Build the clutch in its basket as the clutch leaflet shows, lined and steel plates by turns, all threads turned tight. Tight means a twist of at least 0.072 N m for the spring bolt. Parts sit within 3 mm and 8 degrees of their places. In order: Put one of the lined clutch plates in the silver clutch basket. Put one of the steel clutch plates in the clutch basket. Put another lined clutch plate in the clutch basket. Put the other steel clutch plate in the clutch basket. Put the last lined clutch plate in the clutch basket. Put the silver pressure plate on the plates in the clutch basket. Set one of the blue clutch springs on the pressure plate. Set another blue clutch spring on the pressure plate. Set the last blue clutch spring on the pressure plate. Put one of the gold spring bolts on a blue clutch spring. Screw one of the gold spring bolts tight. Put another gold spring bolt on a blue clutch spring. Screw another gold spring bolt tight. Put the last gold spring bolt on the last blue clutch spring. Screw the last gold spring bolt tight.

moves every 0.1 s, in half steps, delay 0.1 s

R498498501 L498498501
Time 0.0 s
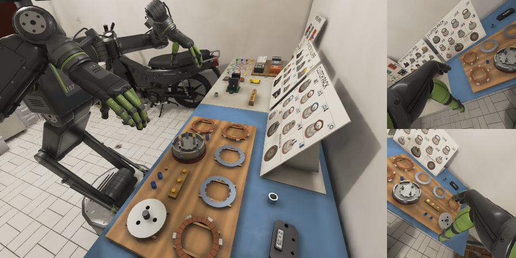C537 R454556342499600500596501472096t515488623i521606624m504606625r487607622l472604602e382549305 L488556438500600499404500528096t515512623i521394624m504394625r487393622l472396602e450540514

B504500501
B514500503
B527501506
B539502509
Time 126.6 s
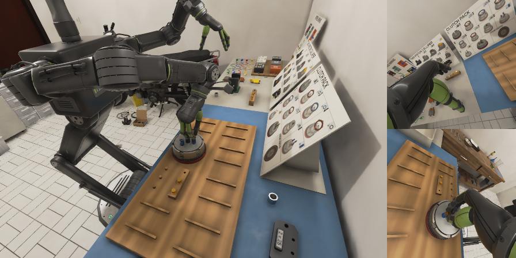C537 R494600376500600500424500435005t515537624i524556625m506557625r490542556l478542551e456529349 L521547465500600500403500523096t515512623i521394624m504394625r487393622l472396602e465539528

R496500493502618499500
R496502493501616497500
R496502493501616497500e478508438
R496502493502618499500t504517494i499496498r500501499l500500499e468500423
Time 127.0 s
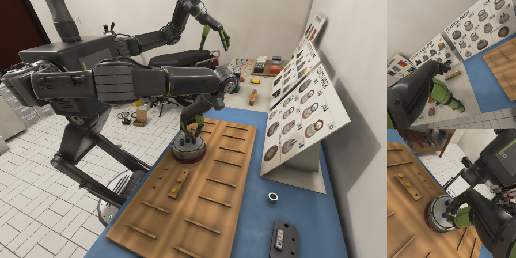C537 R494600375500600500401500516005t513536624i523554625m506557625r489542556l478542551e455535344 L521547465500600500403500524096t515512623i521394624m504394625r487393622l472396602e465539528

R496502493502618499500e456500409
R496502493501618497500e442500399
R494500494501618497500t507517494i499496499e435490404
R494500494502618499500
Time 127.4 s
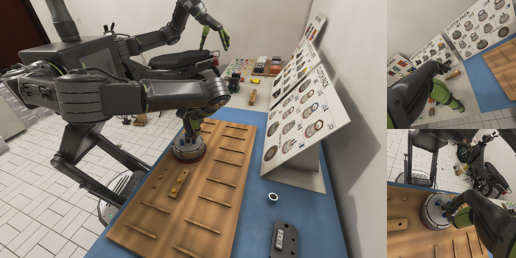C537 R494600375500600499449501586004t512538624i523555624m507558625r490543556l478542551e446535326 L521547465500600500403500524096t515512623i521394624m504394625r487393622l472396602e465539528

R494500494502618499500
R493500497502602496500
R493500497502558496500
R494500499502520499500
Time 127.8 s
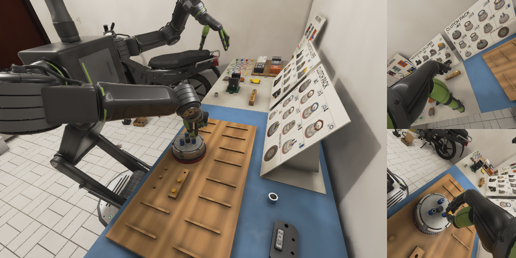C537 R493600375500600500524500597004t513539623i524556625m507559626r490543556l478542551e432528311 L521547465500600499403500523096t515512623i521394624m504394625r487393622l472396602e465539528

Rt507514495i498493498m499490496
hold
Rt504509497i499496498m499494497
Rt500502499i500499499m500499499
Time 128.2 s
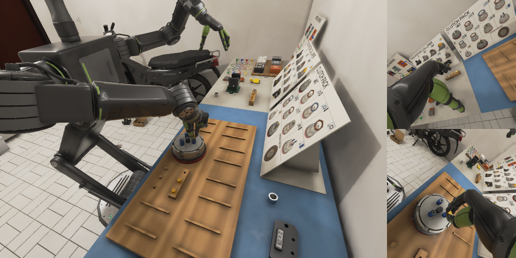C537 R493600375499600500528500596004t514539624i523556626m506559626r490543556l478542551e431527310 L521547465500600500403500524096t515512623i521394624m504394625r487393622l472396602e465539528

Rt499499500i500501500m501502500
Rt499497500i500503500m501504500
Rt500493500i500507500m501507500r500500501l500500501
Rt501491500i500509500m500508500r500498504l501499504
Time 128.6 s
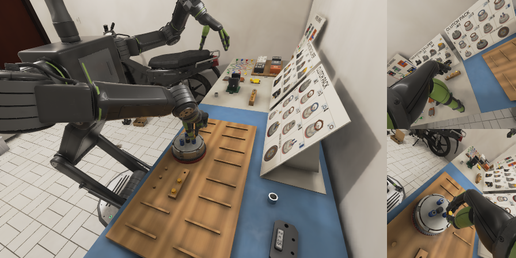C537 R493600375499600500528500596009t513536624i524558625m507562626r490543556l478542551e431527310 L521547465500600500403500524096t515512623i521394624m504394625r487393622l472396602e465539528

R499498498t502493501i500506501m500504500r501497505l501497504
Ri500502500m499500500r500498506l500499504
Rm500498500l500500502
Rr500500502l501500502
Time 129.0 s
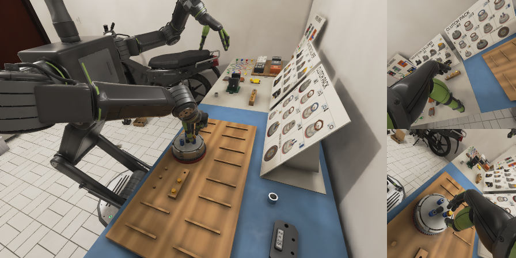C537 R493600375499600500527500596023t515528624i524565625m506567626r490540562l478540555e431527310 L521547465500600500403500523096t515512623i521394624m504394625r487393622l472396602e465539528

R497496499499486498500r500500502l501500502
R499498498499442498500r500500502
R499500498498402501500r500500502l500500502
R500500500498386501500r500500502
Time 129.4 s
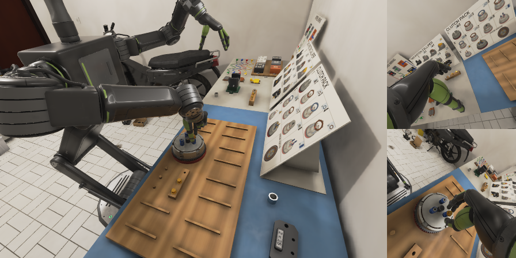C537 R493600374500600499499501600023t515528625i524565625m507566626r490540564l479540558e433530312 L521547465500600500403500523096t515512623i521394624m504394625r487393622l472396602e465539528

R499498503498382501500
R499496503498382501500l500500501
R497496502498382501500e561508601
R496496501498382501500
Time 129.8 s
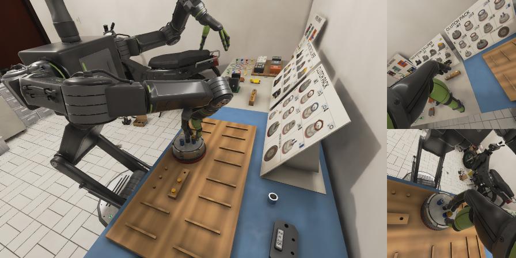C537 R494600375501600500423500564023t515528625i524565625m507566626r490540566l478539559e448536328 L521547465500600500403500524096t515512623i521394624m504394625r487393622l472396602e465539528

R497498499497382499500
R497498499497382499500
R497496499496382501500
R497496499496382501500e508472538
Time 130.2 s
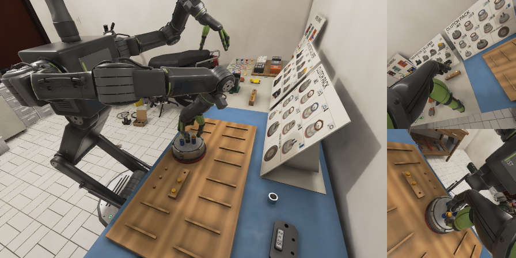C537 R493600375500600501402500482023t515528625i524565625m507566626r490540566l478539559e455536344 L521547465500600500403500524096t515512623i521394624m504394625r487393622l472396602e465539528

R497498499497382499500
R497498499497382499500
R499498498497382499500
R499496498499384498500
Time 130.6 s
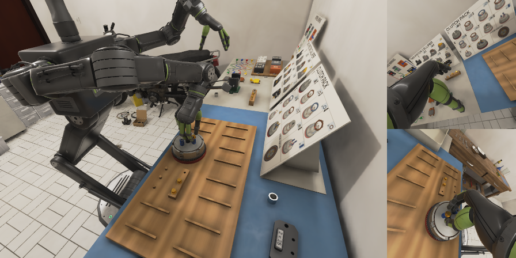C537 R493600375500600500451500413023t515528625i524565625m507566626r490540566l478539559e455529348 L521547465500600500403500524096t515512623i521394624m504394625r487393622l472396602e465539528

R497496499500384500500
R496496501498384501500e473460456
R496498498498384501500
R496498498500384500500
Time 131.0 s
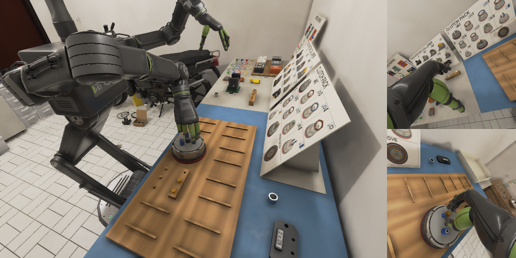C537 R493600375500600500535500406023t515528625i524565625m507566626r490540566l478539559e451521340 L521547465500600499403500524096t515512623i521394624m504394625r487393622l472396602e465539528

R496498498500384500500
R496498498499384498500
R496498498499386498500e436494423
R498498497500392500500
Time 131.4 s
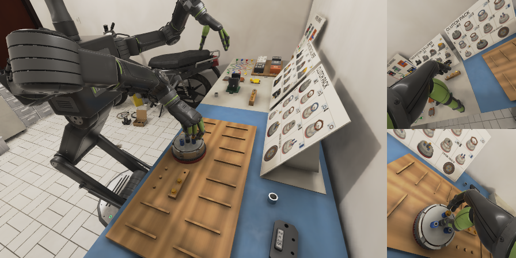C537 R493600375500600499594500467023t515528625i524565625m507566626r490540566l478539559e440517323 L521547465500600500403500524096t515512623i521394624m504394625r487393622l472396602e465539528

R499496496500400500500
R499496496502436499500
hold
R502498499502498499500
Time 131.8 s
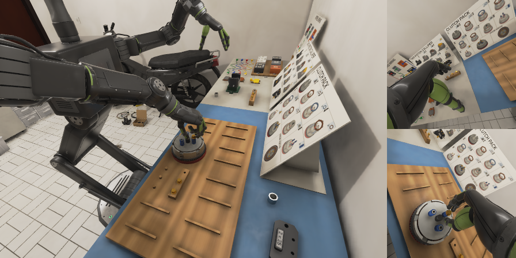C537 R492600375500600500597500525023t515528625i524565625m507566626r490540566l478539559e429517312 L521547465500600500403500523096t515512623i521394624m504394625r487393622l472396602e465539528

hold
hold
Rt500505500i500496500m500495500
Rt500506500m500494500
Rt500506500i500496500m500494500
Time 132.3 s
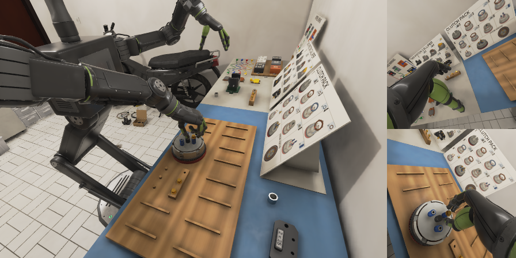C537 R493600375501600500597499525021t515529625i524564625m507565626r490540566l478539559e429517312 L521547465500600500403500523096t515512623i521394624m504394625r487393622l472396602e465539528

Rt500505500i500496500m500494500
Rt500505500i500496500m500499499
Rt500505500i500499500
Rt500505500i500501500
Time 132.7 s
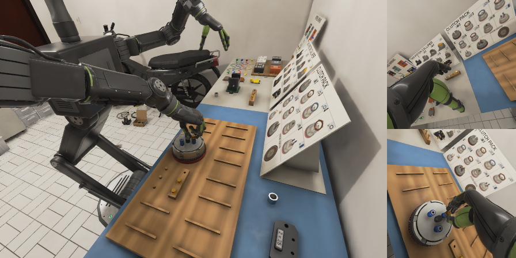C537 R493600375501600500597499525009t515536625i524560626m507559626r490540566l478539559e429517312 L521547465500600500403500524096t515512623i521394624m504394625r487393622l472396602e465539528

Rt501505498i499497499m499495499
Rt501510496i499493498m499492498r500500497l501500498
Rt501510496i499492498m499491497
R497498499500504500500t501511496r500500497l501500497
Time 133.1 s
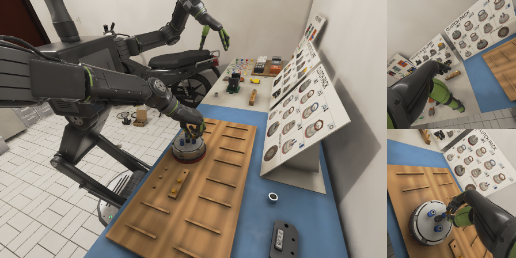C537 R493600375501600500597499525005t515538624i524559625m506559626r490540565l479539558e429517312 L521547465500600500403500523096t515512623i521394624m504394625r487393622l472396602e465539528

R496498501501538502500r500500497
R496500501501576502500r500500497l501500498e540502538
R498500501500602500500t501511496i498493498m500492497r500500497l500500498
R498500501500612500500t501513495i498493497m500492496r500500497l500500498
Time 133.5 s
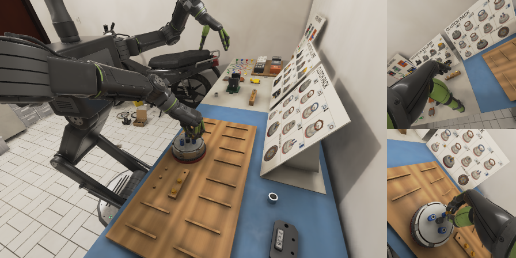C537 R493600375500600500599500488004t515539624i524558625m505558626r490540561l479540555e433517315 L521547465500600500403500523096t515512623i521394624m504394625r487393622l472396602e465539528

R498500501500616500500t501515494i498492497m500491496l500500498e567506585
R499500498503618501500t502517494r500501497l500501498
R499498498503620501500l500501498
R498500497500618500500e543524575
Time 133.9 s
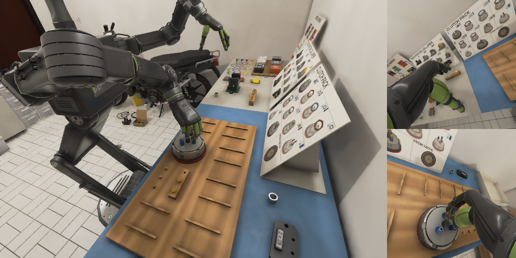C537 R493600375500600501555500417004t515538624i524557625m505557626r490540558l479540553e446519332 L521547466500600500403500523096t515512623i521394624m504394625r487393622l472396602e465539528

R498500497500618500500
R498500497501618502500t501517493r499502499l500501499
R498500494503618501500
R497500495502618499500
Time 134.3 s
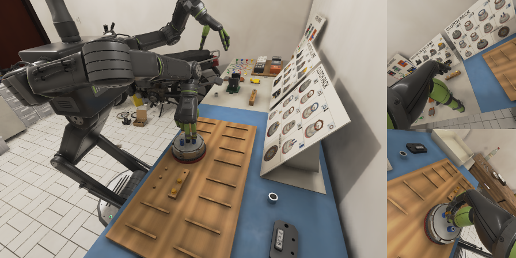C537 R493600376500600500471500404004t516538624i524557625m505557625r490542556l478541551e454525345 L521547466500600500403500523096t515512623i521394624m504394625r487393622l472396602e465539528

R496500493502618499500
R496500493503618501500
R496500493503618501500i499495498m500494497r500501500
R496502493502618499500
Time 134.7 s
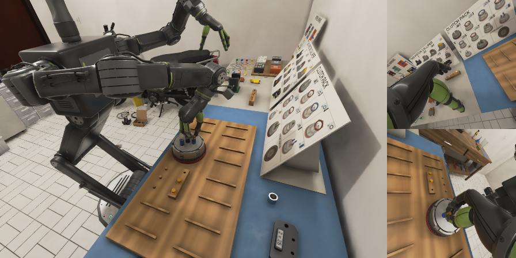C537 R494600376500600500408500460004t515537624i524556625m505556625r490542556l478542551e456533348 L521547465500600500403500524096t515512623i521394624m504394625r487393622l472396602e465539528

R496502493502618499500e485514452
R493502493502618499500
R494500494502618499500i498494498m500493496
R494500494502618499500
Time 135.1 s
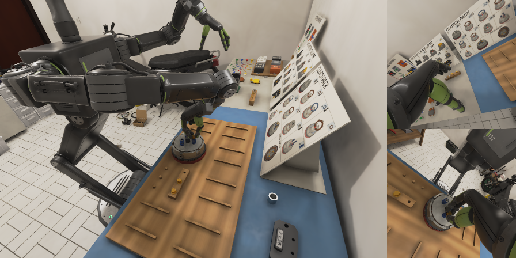C537 R494600375500600499410501544004t513537624i524555624m505557625r490543556l478542551e453537338 L521547465500600500403500524096t515512623i521394624m504394625r487393622l472396602e465538528

R494500494502620499500
R494500494503620498500e433484408
R494500494503618498500e429470420
R495500496503618498500
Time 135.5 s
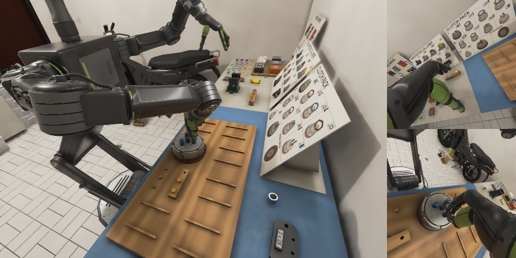C537 R493600375500600499477501597003t512539624i523556625m505558625r490543556l478542551e441535319 L521547465500600500403500524096t515512623i521394624m504394625r487393622l472396602e465539528

R493500497503588498500
R493500497503540498500
R496500498
hold
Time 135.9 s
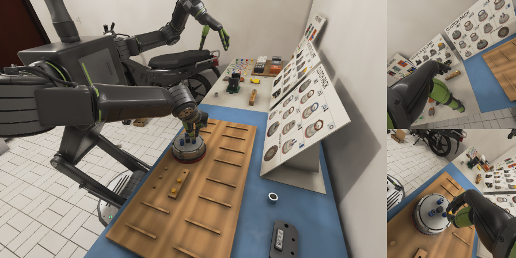C537 R493600375500600500527500596003t512539623i523556625m505559625r490543556l478542551e431528310 L521547465500600500403500523096t515512623i521394624m504394625r487393622l472396602e465539528

R496500498500500500500
Rt504512496i499495498m501492497l500500501
Rt503502498i500501499m501499498r500499502l500500503
Rt502492500i500507500m501505499r500499505l501498506
Rt502489501i500508501m501507500r500498508l501498507
Rt501489502i500508501m501507501
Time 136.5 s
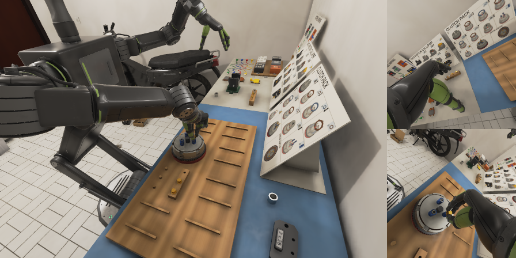C537 R493600375500600500527500596007t514538623i524559624m506560625r490542559l478541554e430528309 L521547465500600500403500524096t515512623i521394624m504394625r487393622l472396602e465539528

R499496498t500495501i500504501r500499504l500499503
Ri500501500m500501500
Rm500499500
Rr500500501
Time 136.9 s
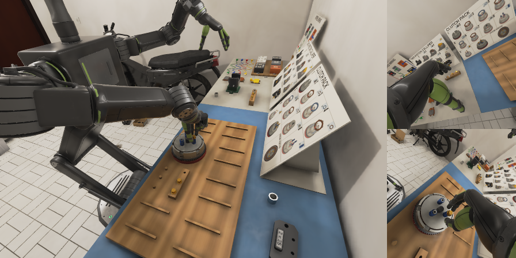C537 R493600375500600500527500596024t515528624i524566626m507567625r490540565l478539560e430528309 L521547465500600500403500523096t515512623i521394624m504394625r487393622l472396602e465539528

hold
R498498501498472501500
R497498499498426501500
R500500500498396501500
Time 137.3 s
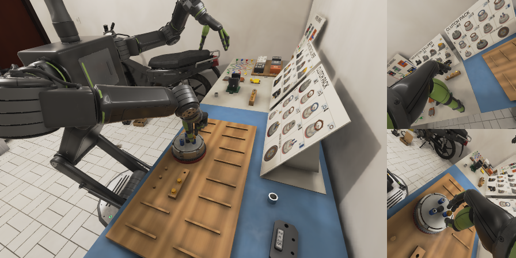C537 R493600375500600499512501599023t515528624i524566625m507566625r490540566l478539560e432529310 L521547465500600500403500523096t515512623i521394624m504394625r487393622l472396602e465539528

R500498500500386500500
R499498503500384500500
R497498502498382501500
R497498502497382502500
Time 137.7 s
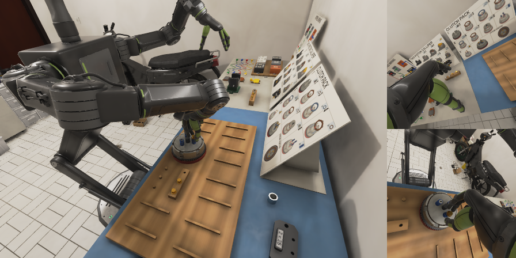C537 R493600375501600501434500575023t515528624i524566625m507566625r490540566l478539560e445537324 L521547465500600500403500524096t515512623i521394624m504394625r487393622l472396602e465539528

R498498501496382501500
R497498499497382499500e533490581
R497496499497382499500
R497496499497382499500
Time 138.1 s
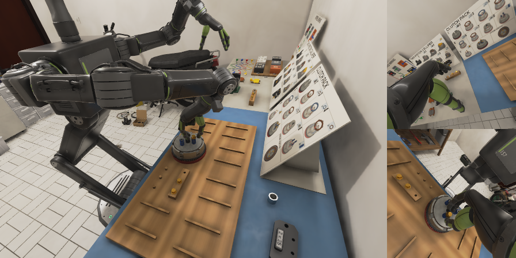C537 R493600375500600501400500498023t515528624i524566625m507566625r490540566l478539560e455537342 L521547465500600500403500524096t515512623i521394624m504394625r487393622l472396602e465539528

R497498499496382501500
R497496499497382499500
R497496499497382499500
R496498498497382499500e487456485
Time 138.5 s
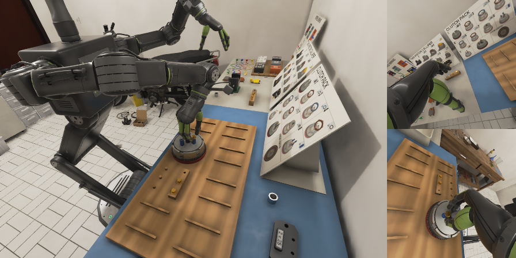C537 R493600375500600501438501421023t515528624i524566625m507566625r490540566l478539560e456532348 L521547465500600500403500524096t515512623i521394624m504394625r487393622l472396602e465538528

R496498498498384501500
R497496499498384501500
R497496499500384500500
R496498498500384500500
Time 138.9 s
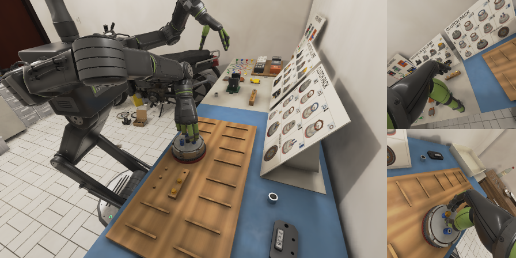C537 R493600375500600500521500402023t515528624i524566625m507566625r490540566l478539560e452523342 L521547465500600499403500523096t515512623i521394624m504394625r487393622l472396602e465539528

R496498498500384500500
R496498498499384498500
R496498498499384498500e438492419
R496498498498388501500
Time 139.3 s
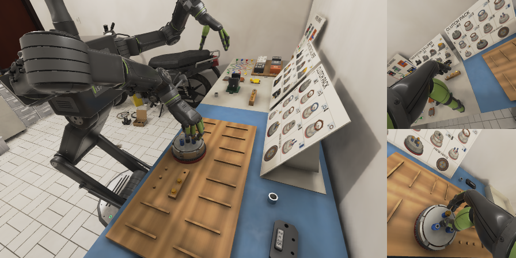C537 R493600375500600500588500453023t515528624i524566625m507566625r490540566l478539560e442518326 L521547465500600499403500524096t515512623i521394624m504394625r487393622l472396602e465539528

R498498497500392500500
R499496496502410499500
R501496494502450499500e474494479
hold
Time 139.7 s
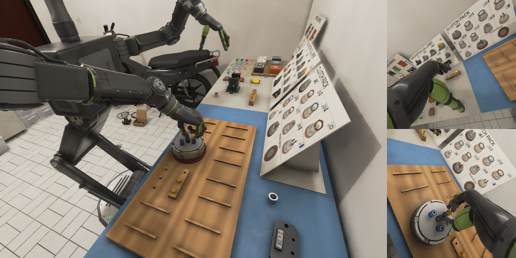C537 R492600375500600499597500522023t515528624i524566625m507566625r490540566l478539560e430518312 L521547465500600500403500523096t515512623i521394624m504394625r487393622l472396602e465539528

R500498500
hold
hold
Rt500503500i500497500m500497500
Rt500505500i500495500m500495500
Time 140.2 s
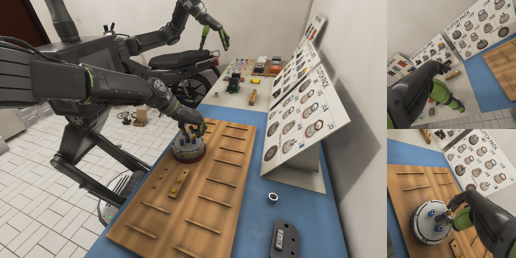C537 R493600375500600500597500525023t515528624i524566625m507565625r490540566l478539560e429517312 L521547465500600500403500523096t515512623i521394624m504394625r487393622l472396602e465539528

Rt500505500i500495500m500494500
Rt500505500i500494500m500494500
Rt500505500i500494500m500497500
Rt500505500i500499500m500500499
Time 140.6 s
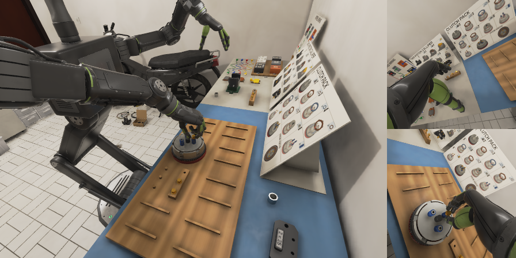C537 R493600375500600500597500524011t515534625i524560626m507560626r490540566l478539560e429517312 L521547465500600500403500523096t515512623i521394624m504394625r487393622l472396602e465539528

Rt500505500
Rt500503500
Rt501504498i499493498m499495498r500500499l501500499
Rt501510496i498489497m499491497r500500497l501501498
Rt502515494i498487496m499488496l501500497
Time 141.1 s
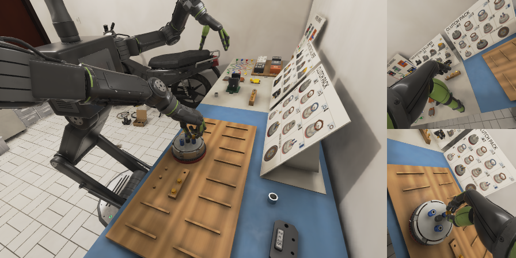C537 R493600375500600500597500524007t515538625i524560626m506561625r490540566l478539560e429517312 L521547465500600500403500524096t515512623i521394624m504394625r487393622l472396602e465539528

R497500499500530500500i498490496m500490496r500500497l501500497
R496500501500570500500t502516494i498491497r500500497l501500497
R496500501502598499500r500500497e555502552
R497500502503610501500r500500497l500500498
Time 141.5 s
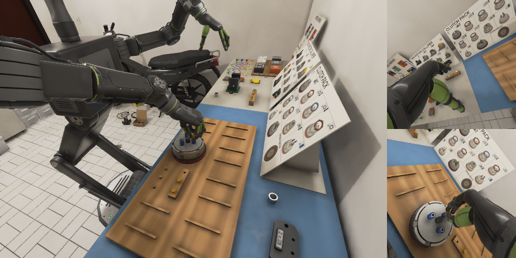C537 R493600375500600500600500500004t515539624i525557625m506559625r490540562l479539556e432518314 L521547465500600500403500523096t515512623i521394624m504394625r487393622l472396602e465539528

R498500501501616502500
R498500501501618502500r500501497l500500498e562510589
R497500499500618500500
R499500498500618500500
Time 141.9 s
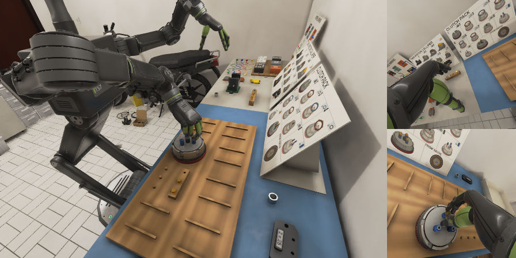C537 R493600375500600500567500426005t515538624i525557626m506558625r490540559l479539554e445519331 L521547465500600500403500523096t515512623i521394624m504394625r487393622l472396602e465539528

R498500497503618501500r500501498l500501499
R498500497503618501500
R498502497500618500500
R497502495500618500500m499493497r499501499l500501499e517526539
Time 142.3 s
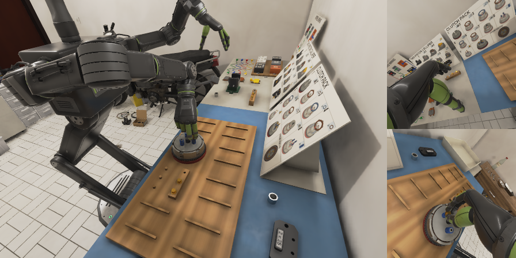C537 R493600376500600500486500401005t515537624i525556626m506558625r490542557l478540552e453526344 L521547465500600500403500523096t515512623i521394624m504394625r487393622l472396602e465539528

R497502495502616499500e513518530
R497502495502616499500
R496502493502618499500
R494502494502618499500
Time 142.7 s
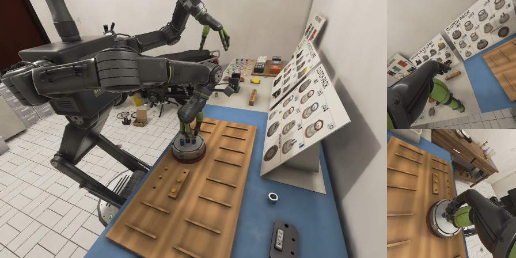C537 R494600376500600499415500447004t515537624i524555625m505557625r490542556l478541551e456531349 L521547465500600500403500524096t515512623i521394624m504394625r487393622l472396602e465538528

R494502494503618498500
R494502494503618498500i498495498m501495498r500501500l500501500e477506434
R494502494502618499500e465502420
R496504493502618499500e456504409
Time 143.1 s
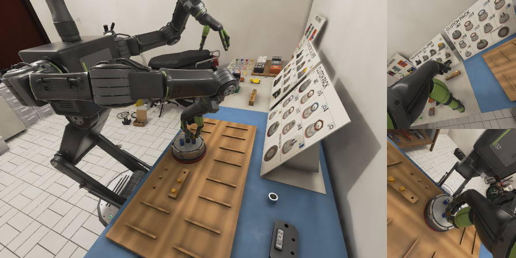C537 R494600375500600500405500531005t514536624i524555625m505557625r490543556l478541551e453535340 L521547465500600500403500524096t515512623i521394624m504394625r487393622l472396602e465538528

R494504492502618499500t505519493
R494502494502616499500t507518493m499492496
R495502496502616499500t505517494i498493497m499491496
R495502496501618497500
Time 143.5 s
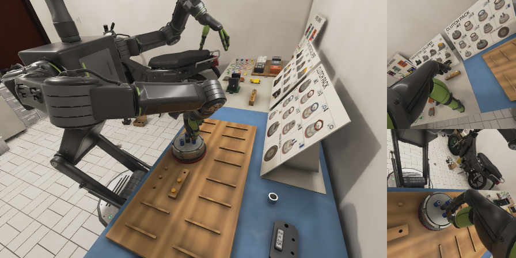C537 R493600375500600499462500593004t512538624i524555625m506559626r490543556l478542551e442534320 L521547465500600500403500524096t515512623i521394624m504394625r487393622l472396602e465539528

R493500497502596496500
R494500499503550498500
R496500498
hold
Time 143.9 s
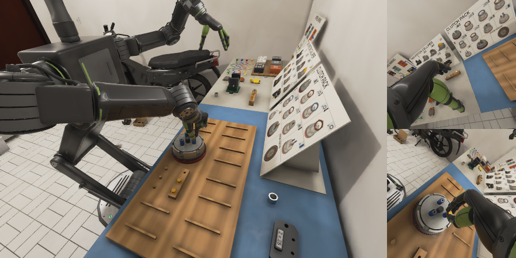C537 R493600375500600500526500596003t512539623i523556625m505559626r490543556l478542551e431527310 L521547465500600499403500523096t515512623i521394624m504394625r487393622l472396602e465539528

hold
Rt502508498i499495499m500495498
Rt500501500i500499500m500499500
Rt500498500i500502500m500502500
Rt500496500i500504500m500504500
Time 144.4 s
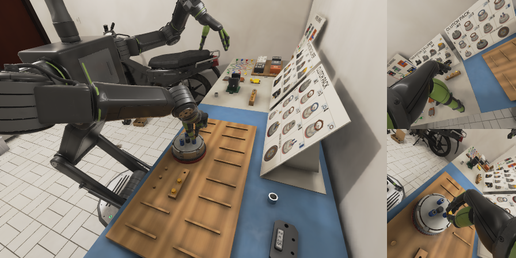C537 R493600375500600500527500596004t512539624i523556626m505559626r490543556l478542551e431527310 L521547465500600500403500524096t515512623i521394624m504394625r487393622l472396602e465539528

Rt501491500i500508500m500508500r500499502l500499501
Rt502491501i500509500m501508500r500497503l501498503
Ri500506500m501505500r500498506l501498506
Rt502498501i500502500m501499500r500500505l501500504
